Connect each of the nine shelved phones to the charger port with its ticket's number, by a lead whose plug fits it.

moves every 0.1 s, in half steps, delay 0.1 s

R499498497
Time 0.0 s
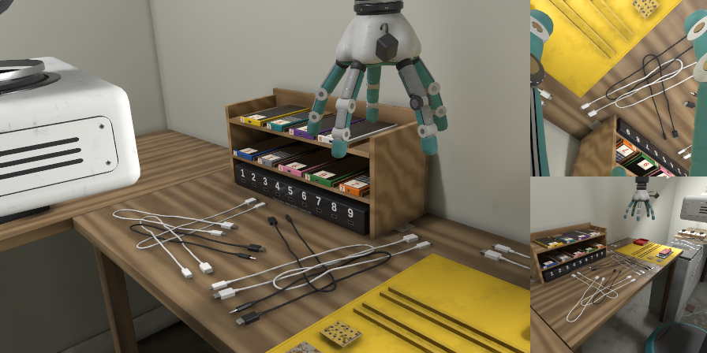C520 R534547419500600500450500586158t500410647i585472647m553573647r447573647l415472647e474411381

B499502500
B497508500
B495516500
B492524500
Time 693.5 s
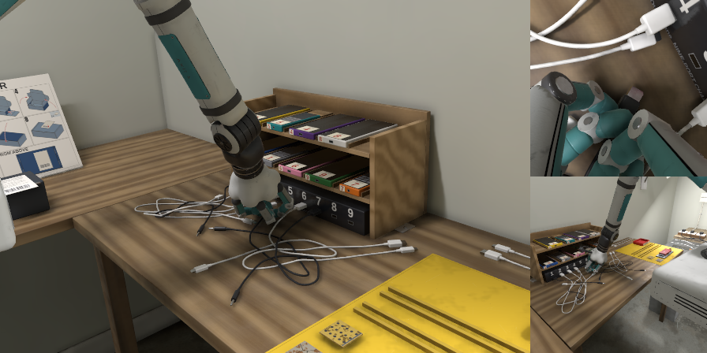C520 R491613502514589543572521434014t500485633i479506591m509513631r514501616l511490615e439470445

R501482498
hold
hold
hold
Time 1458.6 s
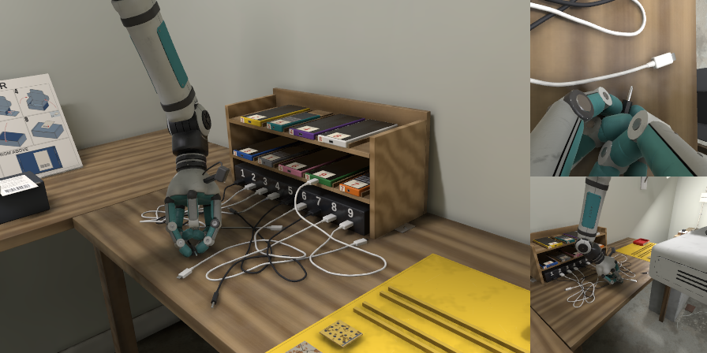C520 R459612468503581441402513513011t500490644i479507590m510512649r514504614l509494616e429469471

Rt500500499
Rt500504498
Rm499498500
Rt500505498
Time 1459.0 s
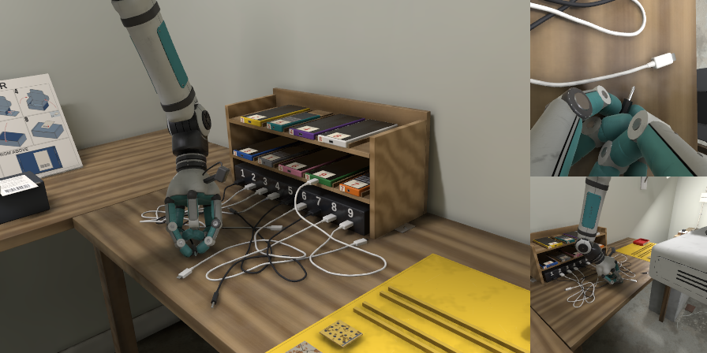C520 R459612468503581441402513513010t500491643i479507590m510511649r514504614l509494616e429469471

Rt500505498
R499498497
R499494497
R499486497t500502499
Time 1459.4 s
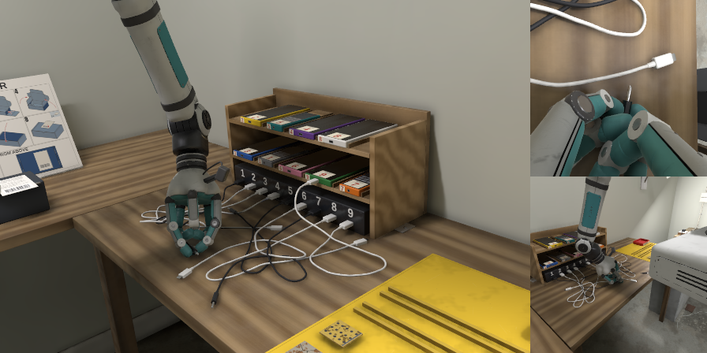C520 R459611468503581441402513513009t500494643i479507590m510512650r514504614l509494616e429469471

R499476497t500499500
R499478497t500497500
Rt500496501
Rt500498500
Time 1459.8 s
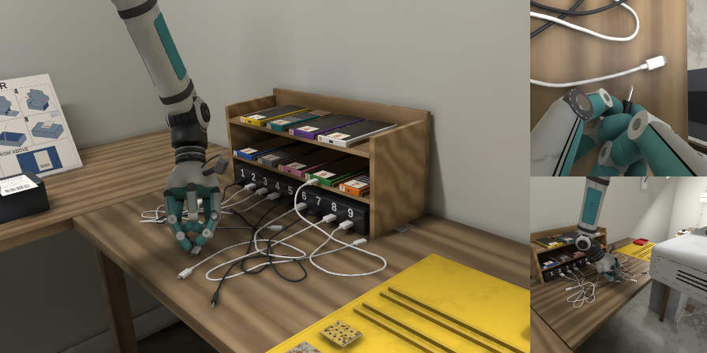C520 R459608468503581441402513513010t500492643i479507590m509512650r514504614l509494616e428466470

Rt500502499m499498500
Rt500506497
R499496502500496500500t500508496
R501492507500488500500t500508495
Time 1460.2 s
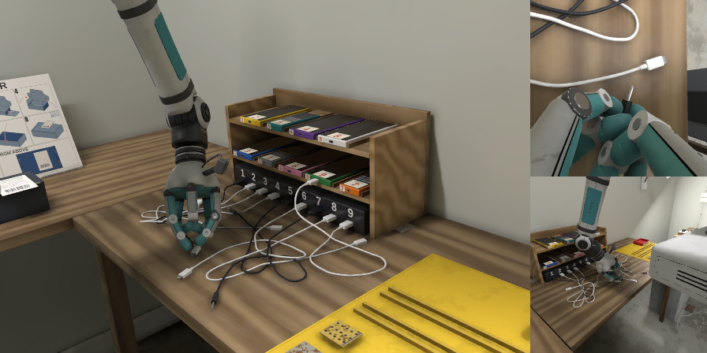C520 R459608468504581441402513511008t500494641i479507590m510512651r514504614l509494616e428466470

R503486511500478500500t500508496
R505482516500470500500t500506496
R504482521502466501500
R504482521501466503500t500502499m498497499
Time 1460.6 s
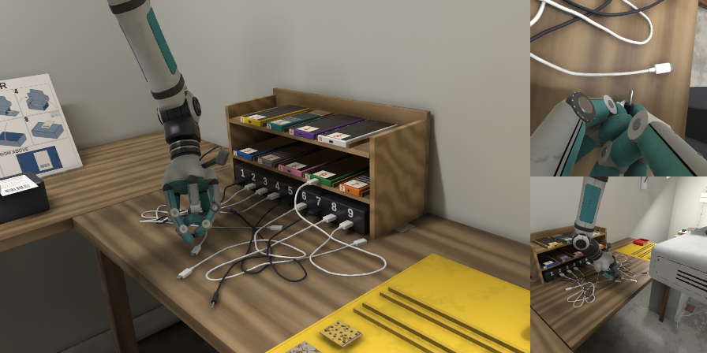C520 R460605472516581443401513491006t500499639i479507590m510513651r514504614l509495617e423463471

R505480519499466502500
R507480520500466500500
R506482522500466500500
R506482522500464500500
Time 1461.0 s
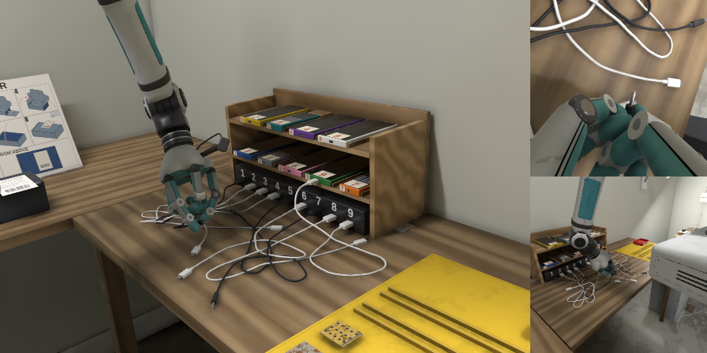C520 R462601477528581448406512468006t500499640i479507590m510514652r514504614l509494617e420460471

R508484523500464500500t500496502
R510486526499466502500m498497499
R511488529499466502500t500496501
R511488529500466500500t500496501
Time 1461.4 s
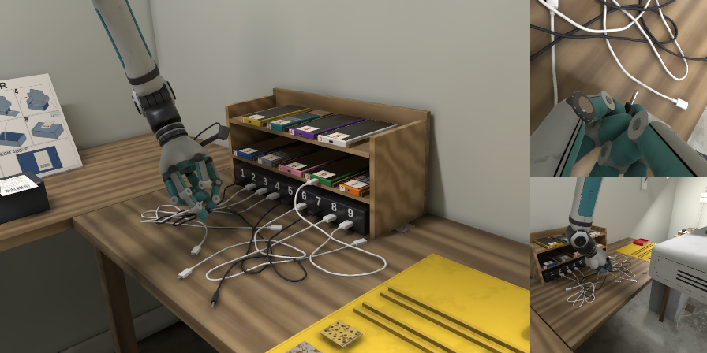C520 R465598483540581456418511444008t500495641i479507590m510513652r514504614l509494617e416457471

R512486527500466500500t500496501
R512486527500466500500
R514488528500466500500t500502499
R514488528499464502500t500505498
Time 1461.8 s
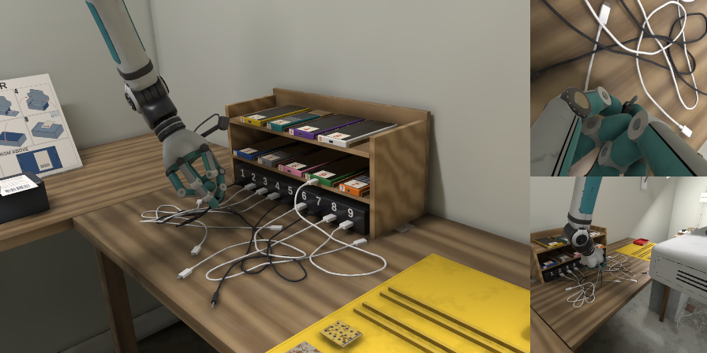C520 R468595491551581469437510423010t500491642i479507590m509512651r514504614l509494617e413454470

R511488529499464502500t500505497
R512486527500466500500t500505497
R512486527500466500500t500505497
R514488528500466500500t500505497
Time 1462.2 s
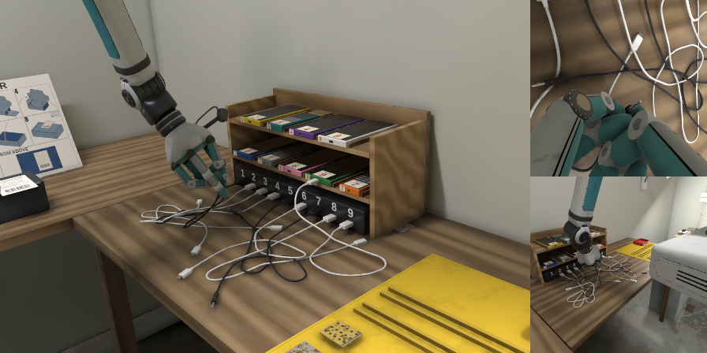C520 R471593499556581483460509409007t500497639i479507590m509513652r514504614l509494617e412452468

R514488528500466500500t500504497
R514488528500466500500
R513488530500464500500t500502498
R513490535500464500500
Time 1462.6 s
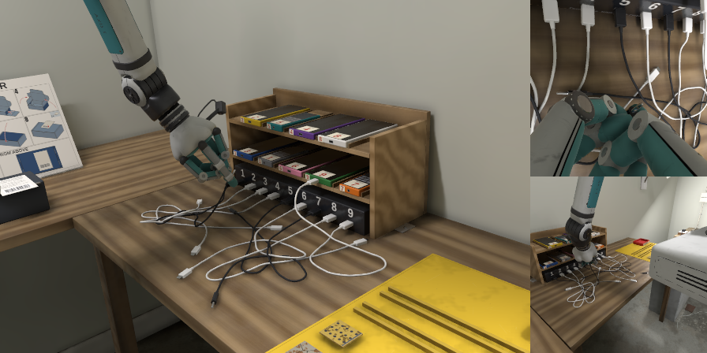C520 R474591506559581498486508401006t500498638i479507590m510513652r514504614l509494617e413450466

R513492539498466499500
R516494541498466499500
R516494541500464500500
R516494541500466500500
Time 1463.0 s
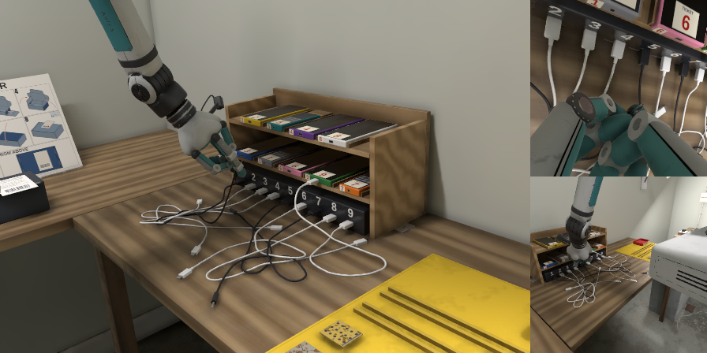C520 R477590515558581511509506401006t500498638i479507590m510513652r514504614l509494617e414450466

R513494535500470500500
R509496525500476500500
R506496515502486501500
hold
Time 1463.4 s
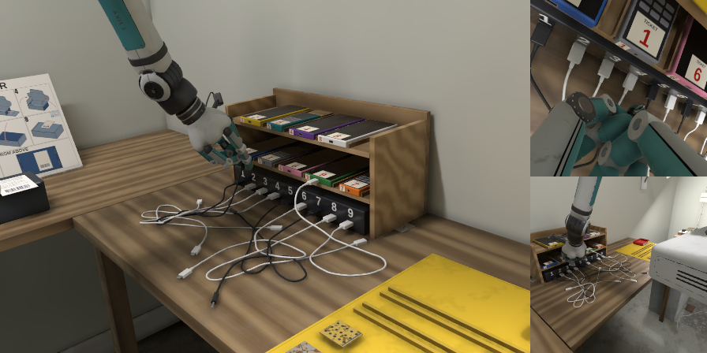C520 R480589523555581522529506405006t500499638i479507590m510514652r514504614l509494617e416451465

hold
R499498497501500498500
hold
R497498496500502500500
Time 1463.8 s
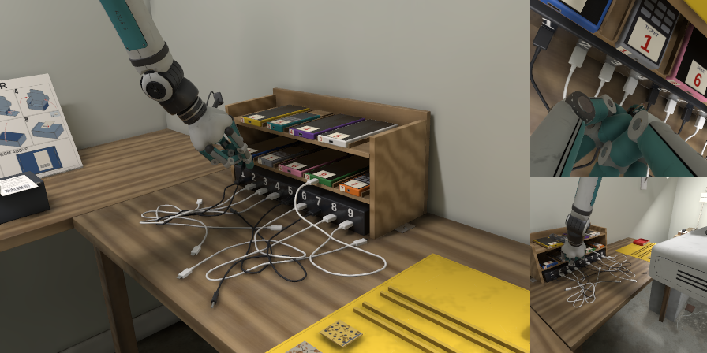C520 R480589523554581523530507405006t500499638i479507590m510514652r514504614l509495616e416451465

R497498494500508500500
R498500492502516501500
R495502488502526501500
R494502483503532499500t500499502
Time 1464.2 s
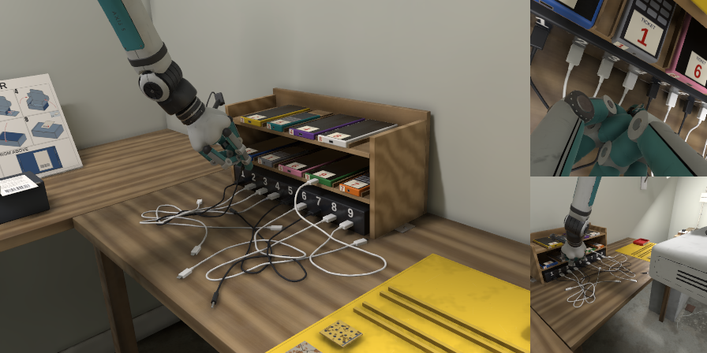C520 R480590522556581518522507403006t500498638i479507590m510513652r514504614l509495616e416451466

R492502482504534500500t500498502
R494504483503536502500t500498502
R494504483502536501500
R492504482503536499500t500498500
